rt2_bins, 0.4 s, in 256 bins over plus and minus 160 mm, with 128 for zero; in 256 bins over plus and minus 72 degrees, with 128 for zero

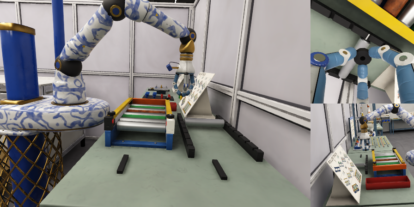R 587 36 174, 0 1 -100, -1 100 1, 24, tips 0 -19 146, 17 10 146, -17 11 146. Base. Camera 486 -837 286, -3 98 -19, 100 4 4

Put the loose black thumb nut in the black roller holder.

0 181 88 113 128 129 72 239 128 128 128 128 128 128 128 128 128 128 128 128
